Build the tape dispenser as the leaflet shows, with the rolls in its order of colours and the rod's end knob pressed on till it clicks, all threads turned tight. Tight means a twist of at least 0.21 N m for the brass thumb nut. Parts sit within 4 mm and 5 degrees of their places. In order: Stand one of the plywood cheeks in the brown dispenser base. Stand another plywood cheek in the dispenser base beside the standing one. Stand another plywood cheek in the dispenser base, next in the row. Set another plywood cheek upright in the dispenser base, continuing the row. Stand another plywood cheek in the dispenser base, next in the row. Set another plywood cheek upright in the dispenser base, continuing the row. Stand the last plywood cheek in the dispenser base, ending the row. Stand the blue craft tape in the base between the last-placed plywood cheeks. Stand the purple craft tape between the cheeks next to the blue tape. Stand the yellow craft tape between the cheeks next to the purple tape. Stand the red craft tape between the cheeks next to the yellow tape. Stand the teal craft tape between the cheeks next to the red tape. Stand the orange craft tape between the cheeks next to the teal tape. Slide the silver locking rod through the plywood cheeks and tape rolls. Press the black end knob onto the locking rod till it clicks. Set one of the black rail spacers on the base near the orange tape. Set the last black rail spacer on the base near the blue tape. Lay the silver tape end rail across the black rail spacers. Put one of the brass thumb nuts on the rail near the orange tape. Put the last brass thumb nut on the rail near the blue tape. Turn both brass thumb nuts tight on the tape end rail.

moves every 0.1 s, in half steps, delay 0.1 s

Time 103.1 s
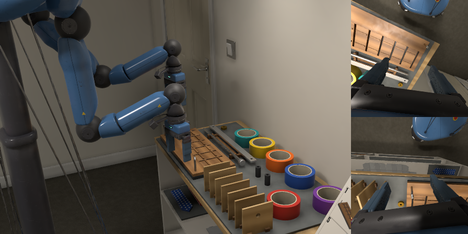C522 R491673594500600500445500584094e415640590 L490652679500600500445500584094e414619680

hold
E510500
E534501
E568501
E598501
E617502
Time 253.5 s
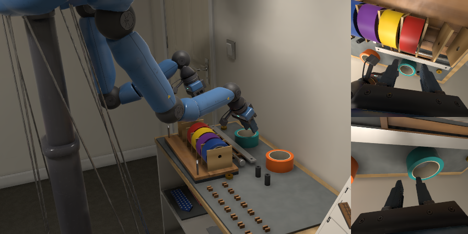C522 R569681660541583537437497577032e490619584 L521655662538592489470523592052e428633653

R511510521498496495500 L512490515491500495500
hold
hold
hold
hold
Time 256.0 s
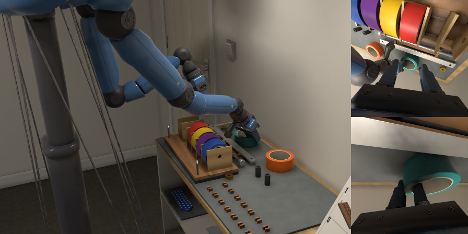C522 R572694663543583537435500576021e495613590 L524654665541590484471529591052e429633654

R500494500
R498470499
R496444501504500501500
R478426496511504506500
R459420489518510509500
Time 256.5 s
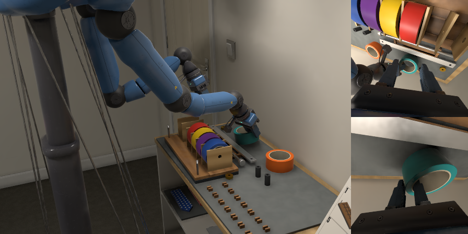C522 R570684663542582539436497576026e490618585 L524654665541590484471529591052e429633654

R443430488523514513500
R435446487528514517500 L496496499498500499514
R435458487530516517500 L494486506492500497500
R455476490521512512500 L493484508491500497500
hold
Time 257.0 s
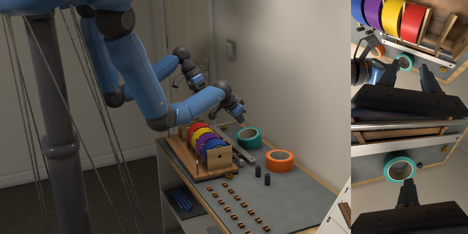C522 R555670659538577552448471580000e477628572 L523652666542588480471534590052e429633654

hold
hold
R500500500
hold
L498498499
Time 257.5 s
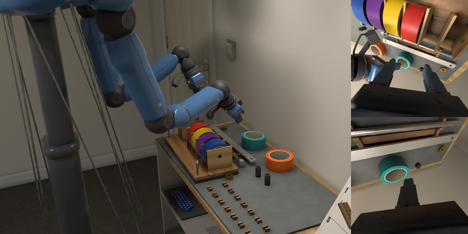C522 R555670660537577552448471580000e477628572 L523652666542588480471534589066e429633654

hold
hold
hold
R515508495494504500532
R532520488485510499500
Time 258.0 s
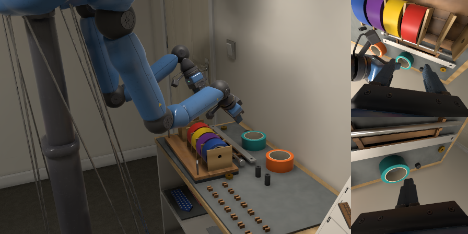C522 R556671659538578550449472581000e478627572 L523652666542588480471534589066e429633654

R547530483478516501500
R558536481474520501500
R563540480472520501500
R559538479473520499500
R547528483477516498500
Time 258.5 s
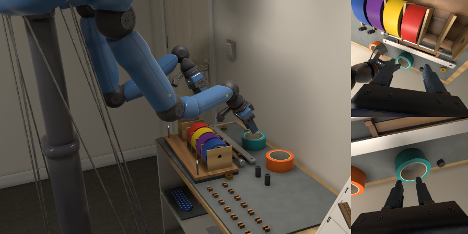C522 R571681654544586524464493593032e489619584 L523652666542588480471534589066e429633654

R530518487483512500500
R513508492
R503500497
hold
hold
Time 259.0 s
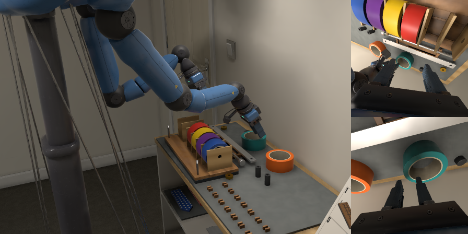C522 R575683652545588515469500595032e493615588 L523652666542588480471534589066e429633654

hold
hold
R500524500
R500546500
R498550499498500499500
R500542500
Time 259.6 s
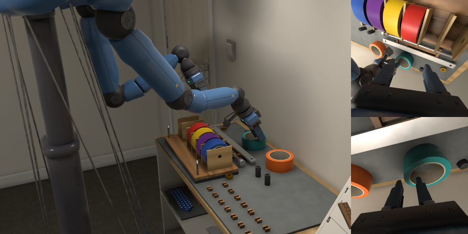C522 R575690652545588515469500595032e495613590 L523652666542588480471534589066e429633654

R500526500
R500508500
hold
R498498499501500498468
hold
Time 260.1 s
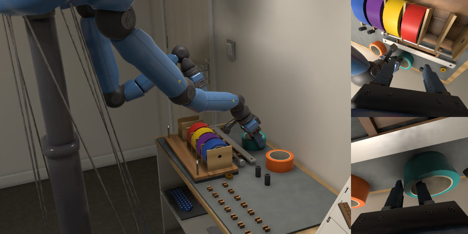C522 R575695652545588514469500595032e497611592 L523652666542588480471534589066e429633654

hold
hold
hold
hold
R500496500
R500476500
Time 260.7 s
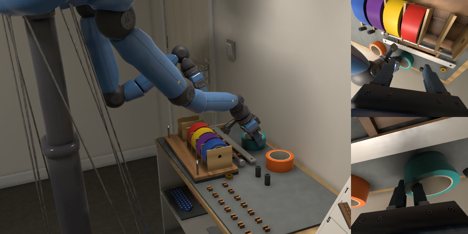C522 R575695652546587515469500595020e496612591 L523652666542588480471534589066e429633654

R497450501502500501500
R482440504509500503500
R462440505517500506500
R440448506524500509500
R428454510531500509500 L497496501498500499500
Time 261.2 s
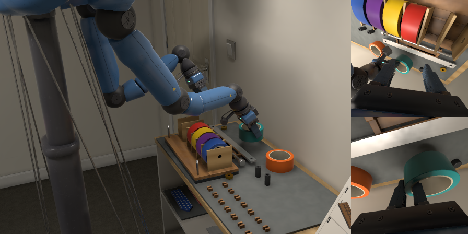C522 R571683653544588520469494595020e490619585 L523652666542588480471534589066e429633654

R423460513533500510500 L492486510492500497500
R421460512535500510500 L486474521488502493500
R421460512534500512500 L477462534478502490500
R423458513534500512500 L471450545470502489500
R423458513535500510500 L469444550468504488500
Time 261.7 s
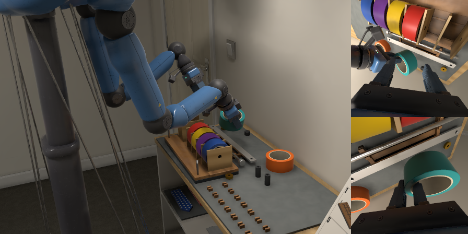C522 R548670656535580548471460587020e472630568 L519645671547582468474547584066e429632657

R423458513535500510500 L470446547469504487500
R426458511532500512500 L480464531473502492500
R431460509530500511500 L493484512477502498500
R447470506524500509500 L506504494483500505500
R463480503517500506500 L513516481489500507500
